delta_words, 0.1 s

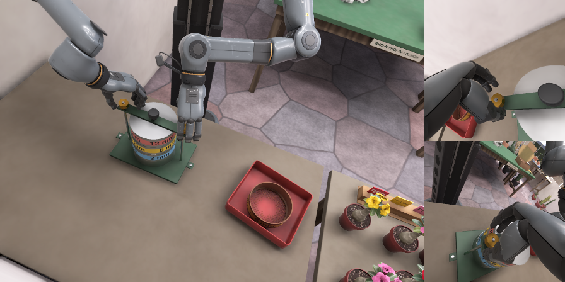R -167 639 560, 0 100 0, 87 0 50, 46, tips 17 15 123, 26 78 125, 6 78 125, -15 78 121. L 11 636 480, -1 100 0, -8 0 100, 46, tips 17 -15 123, 26 -78 125, 6 -78 124, -15 -78 121. Base. Camera 1639, 12 82 57, 99 -14 0

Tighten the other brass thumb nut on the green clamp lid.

R right 0 close 1t500500500i500501500m500500500r500500500 L right 1 down 1 tipaway 0 close 1t500500500i501500500r500500500 B500500500
